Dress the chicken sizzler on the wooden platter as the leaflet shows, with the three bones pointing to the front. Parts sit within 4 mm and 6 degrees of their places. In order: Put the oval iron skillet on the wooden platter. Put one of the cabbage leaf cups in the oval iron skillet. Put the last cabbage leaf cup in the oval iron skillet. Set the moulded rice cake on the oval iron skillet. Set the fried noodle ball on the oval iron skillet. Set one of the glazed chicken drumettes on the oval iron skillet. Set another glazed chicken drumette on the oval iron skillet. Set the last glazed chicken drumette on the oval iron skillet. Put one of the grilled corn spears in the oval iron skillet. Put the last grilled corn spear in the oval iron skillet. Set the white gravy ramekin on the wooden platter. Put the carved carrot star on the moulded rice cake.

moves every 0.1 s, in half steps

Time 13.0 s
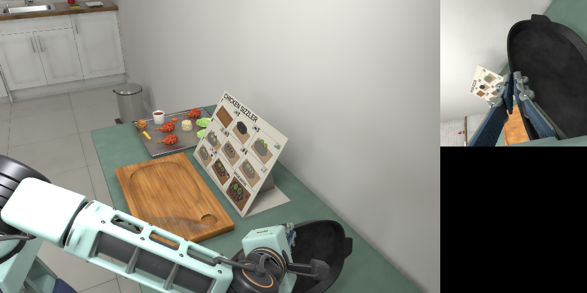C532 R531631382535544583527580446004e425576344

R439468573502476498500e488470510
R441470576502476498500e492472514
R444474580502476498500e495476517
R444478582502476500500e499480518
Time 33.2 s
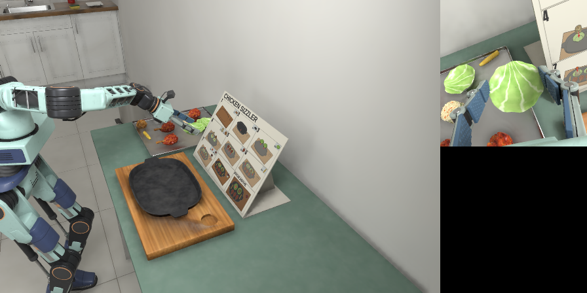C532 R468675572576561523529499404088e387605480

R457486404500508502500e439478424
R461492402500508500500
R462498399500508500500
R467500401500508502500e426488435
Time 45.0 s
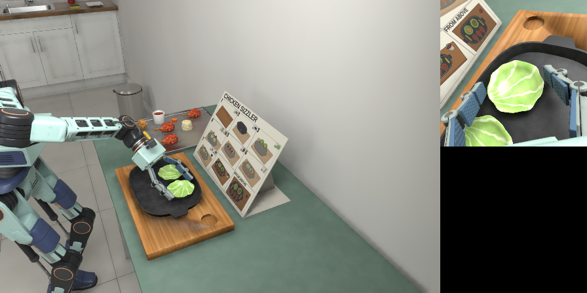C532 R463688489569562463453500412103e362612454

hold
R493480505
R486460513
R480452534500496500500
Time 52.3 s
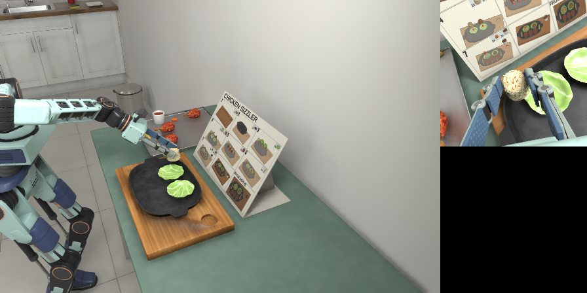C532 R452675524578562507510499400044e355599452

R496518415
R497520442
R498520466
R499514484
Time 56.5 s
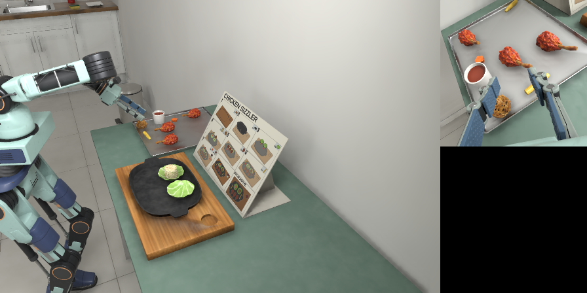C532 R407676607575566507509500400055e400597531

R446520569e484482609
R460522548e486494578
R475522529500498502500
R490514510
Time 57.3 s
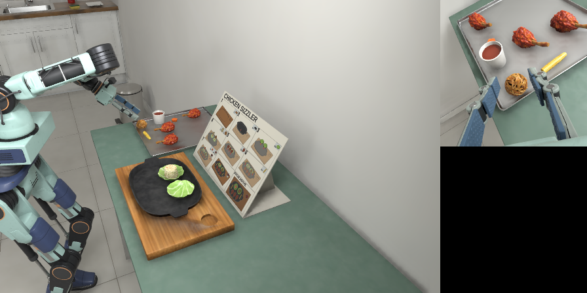C532 R399681616574567507510500400055e397597549

R511520504
R521536504500500502500
R519542502
R511538502e506524501
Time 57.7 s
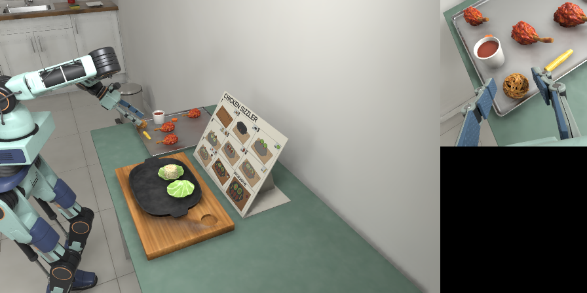C532 R402687617574567507510500400067e398600550

R502522502e504520501
hold
R500500500
hold
R500500500500500500473
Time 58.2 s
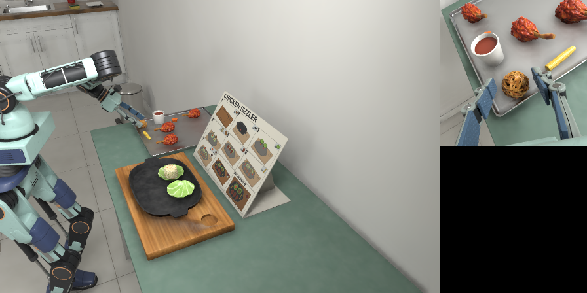C532 R403690617574567507510500400067e398602550

hold
hold
hold
hold
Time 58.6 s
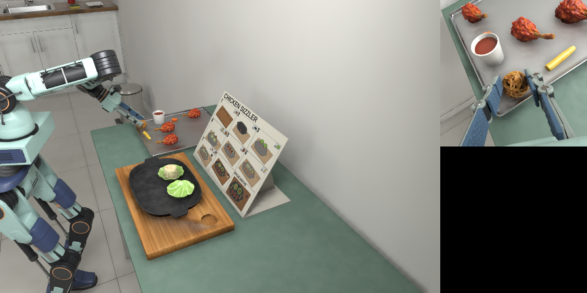C532 R403690617574567507510500400043e398602550

hold
R500496500
R502478498
R505458493
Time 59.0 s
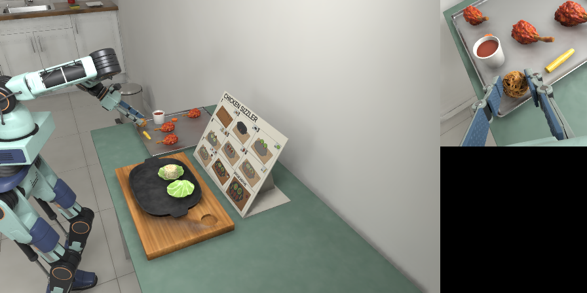C532 R403687617574567508510500400042e398601549

R513446473e500460455
R522442453e499456431
R534450432e496452407
R539460419e490454394
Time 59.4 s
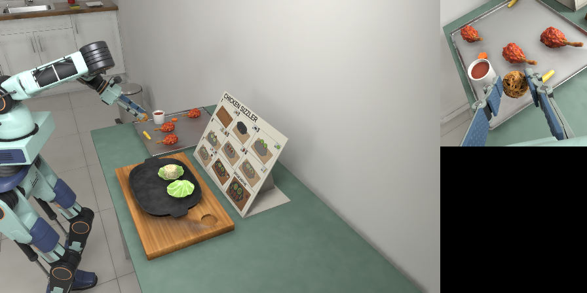C532 R409675605574567508510500401042e397591535

R542470412e484460387
R542476410e476466386
R543482408e468470386
R543486408e460474386
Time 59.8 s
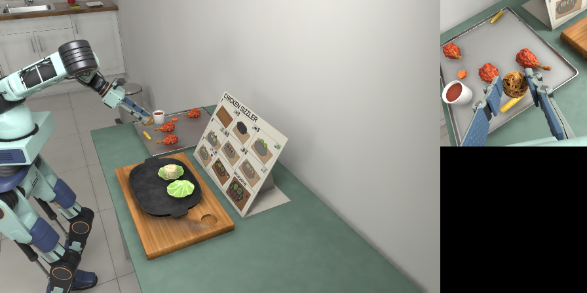C532 R417671588574567507510500401042e392583509

R545488406e450478389
R545490408e443480395
R543492408e438484400
R543496406e431486407
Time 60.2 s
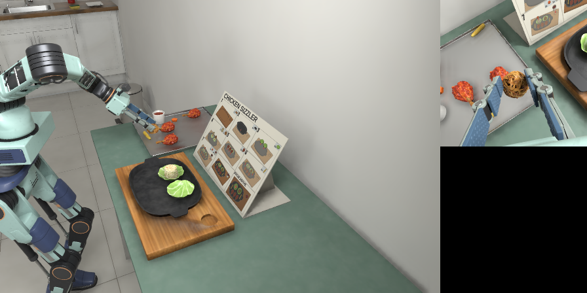C532 R426669567573568507510499401042e380579486

R543496406e429488416
R543498406e428494424
R545500406
R545500406
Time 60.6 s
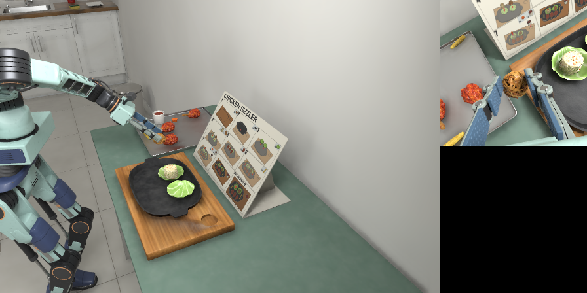C532 R437669544573568507510499401042e364577469

R543500406e436498451
R543504406
R543506406
R543506406500500498500
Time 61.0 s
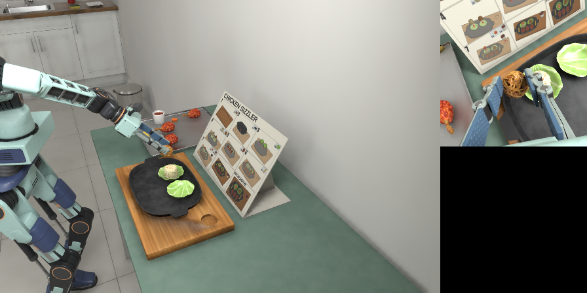C532 R447670523573568507510499401042e351576460

R543508408
R543512406e472510481
R543516406
R540520411
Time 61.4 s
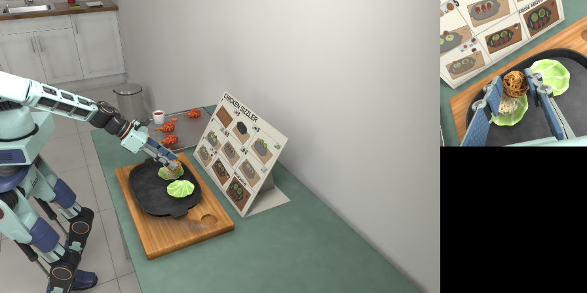C532 R457673503573568507510499401042e345577456

R537524418
R533528428
R522530453
R512528475
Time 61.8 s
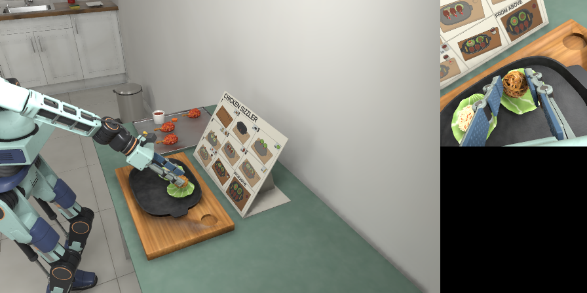C532 R463679489573568507510499401042e346581455

R504516491
hold
R500500500
hold
R500502500
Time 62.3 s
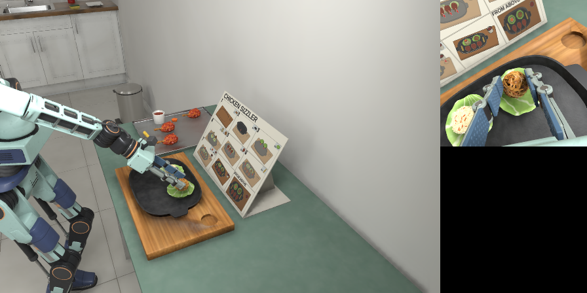C532 R463680489574567507510499401042e346583454

R498510498
R496518499
R496520499
R496516501
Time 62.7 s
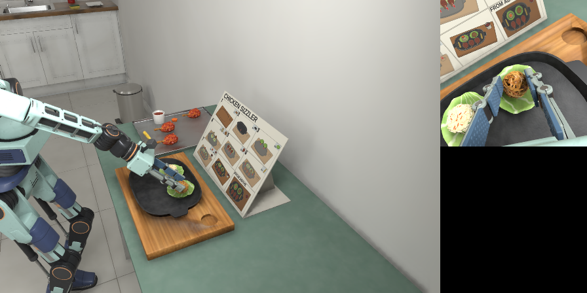C532 R462684489574567507510499401042e346587452

R498508500
hold
hold
R500500500500500500516
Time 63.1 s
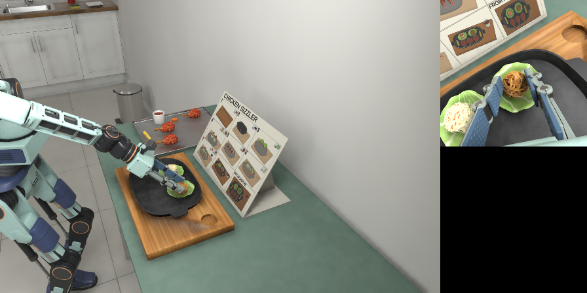C532 R462685489574567507510499400042e346588452

hold
hold
hold
hold
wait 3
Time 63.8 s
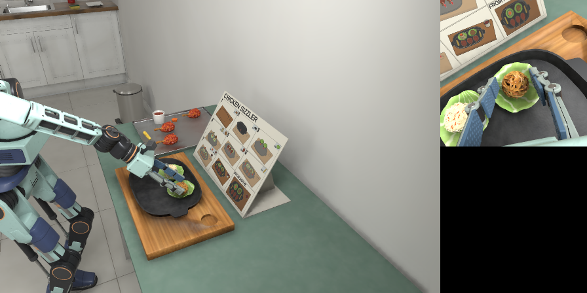C532 R462685488574567507510499400058e346588452

R491482504
R478464514500496500500
R467456541500488500500
R460462569500480500500
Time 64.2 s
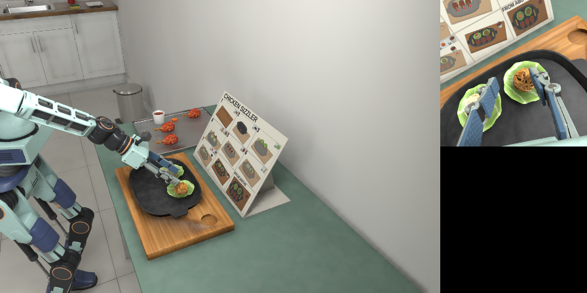C532 R457677495573567511516499401058e343581453

R460472587500472500500
R462482597500470500500
R460488601500470502500
R461492603500468502500
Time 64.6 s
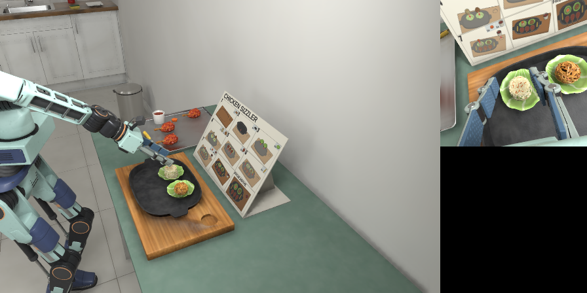C532 R448674516569568526537498407058e342575457

R463496603500468500500
R465500602502468500500
R464502601502468500500
R464504601500468500500
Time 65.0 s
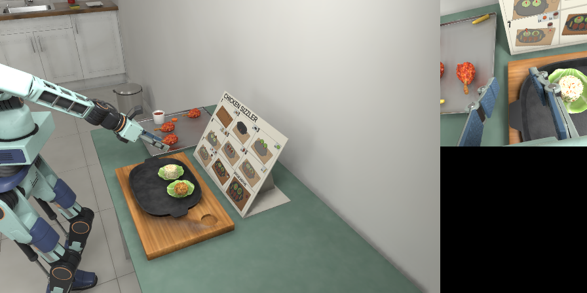C532 R441674536562568540556498417058e347574459

R463506603500470500500e540510515
R464510601500470502500e543518512
R465514592500472502500e546520516
R468520579500474500500e544518516
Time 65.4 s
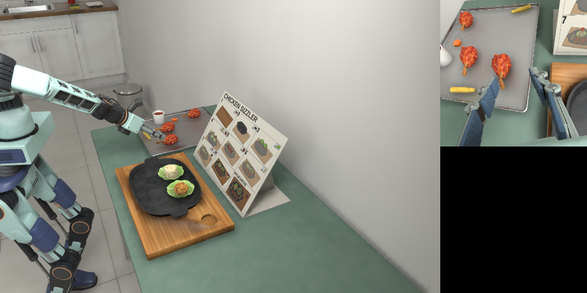C532 R432676559550568554574498433058e356577463

R477524559500482500500e539524511
R486522533502490500500e525524503
R493514516502494500500e513514502
Re504504499
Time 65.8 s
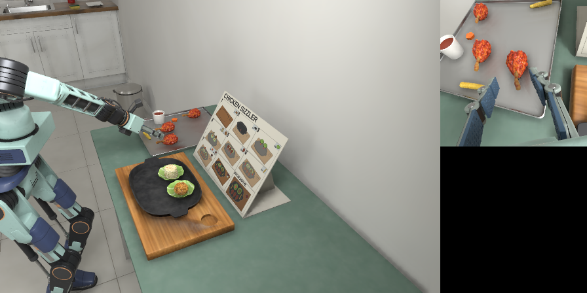C532 R429680566546568558579498439058e362581464

hold
hold
R507520507500498502472
R513540514
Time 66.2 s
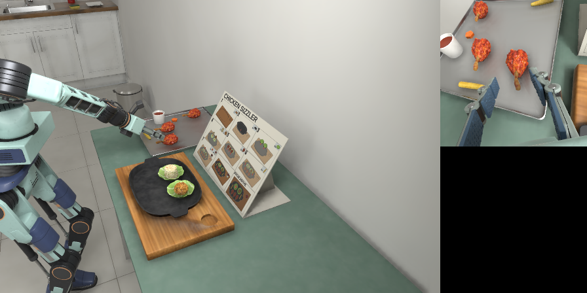C532 R430683567545568558580499440056e364583465

R512544512e527556493
R505538505e516556487
R500522500e506534491
R500506500e502512498
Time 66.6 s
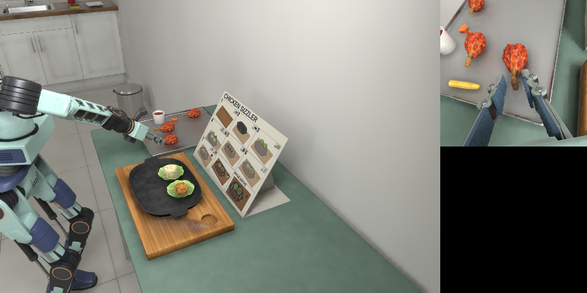C532 R432690568545568558580499440030e368593463

R500500500e500502500
hold
R500500500498500500478
hold
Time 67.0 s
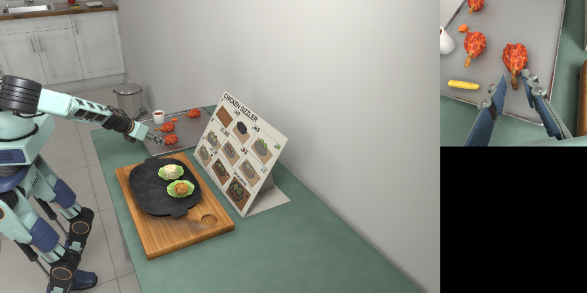C532 R432690568545568558580499440028e368593463

hold
hold
hold
hold
R500496500
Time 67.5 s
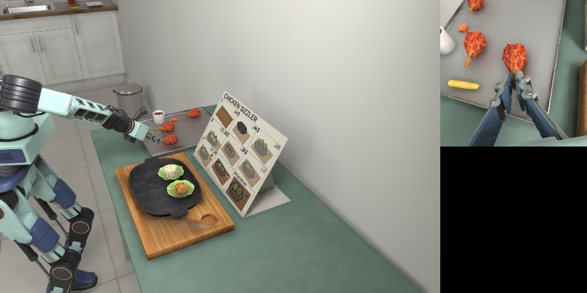C532 R432690568545568558580499440009e368592463

R499476496502500500497
R498454488
R490444459500506500500
R484446430500510500500
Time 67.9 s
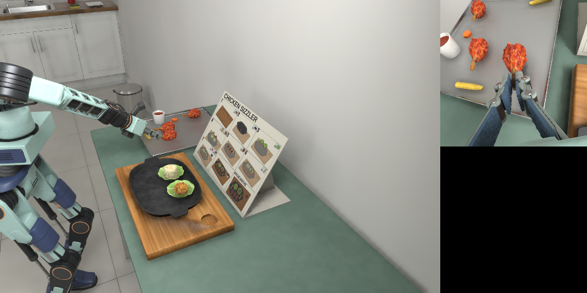C532 R431682564546568557579499438008e362582463

R481458410500512500500
R478472398500514500500
R478482396500516500500
R476488395500516498500
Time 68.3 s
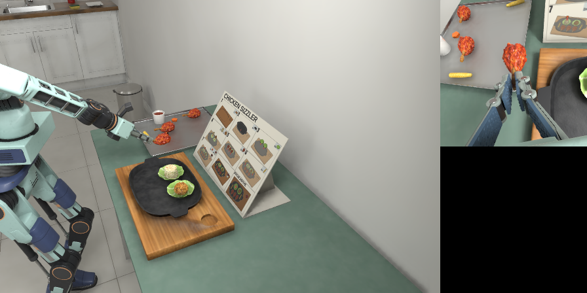C532 R426675543551569551571499430008e342571459

R475496393500514498500
R475500393500514500500
R477504392500516500500
R478508394500516500500
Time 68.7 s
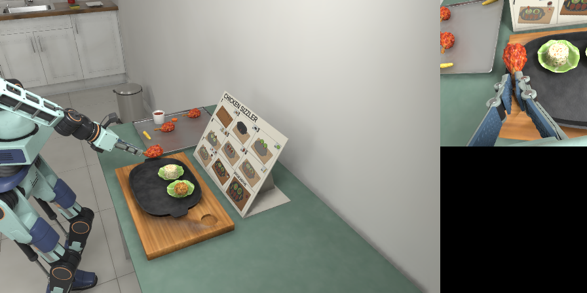C532 R420674519557568545563499422008e323568456

R477516401500514500500
R481520412500512500500e458504496
R486524438500508500500e476512490
R491526463500506500500e488518488
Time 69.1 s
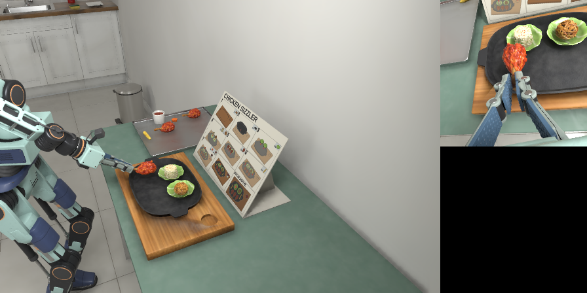C532 R416678501561568540556499417008e313570454

R495516487e496514491
R499504496
hold
hold
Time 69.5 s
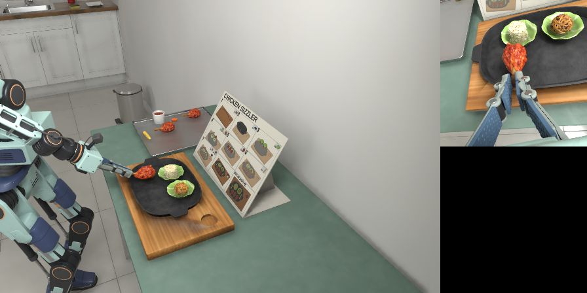C532 R415680499562568540555499416008e313571453

R498512500498502500500
R496522501
R498524500
R498518500
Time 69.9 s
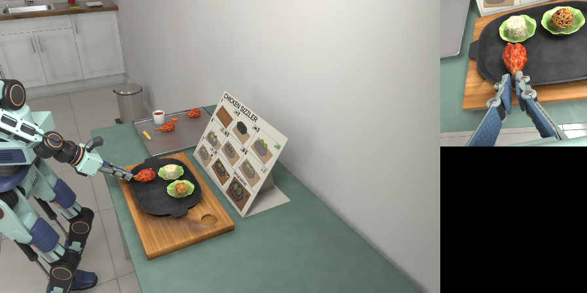C532 R415684499562568538554498416008e312576450

R500510500
R500504500
R500502500
hold
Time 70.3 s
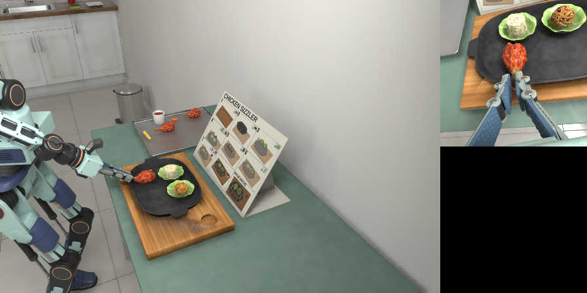C532 R415685499562568539554498416008e312577449

R500502500500502500515
hold
hold
hold
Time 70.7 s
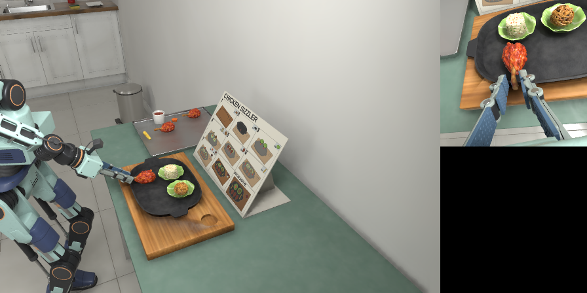C532 R415686499563568538553498416023e311578449

hold
hold
R493480495
R487460494
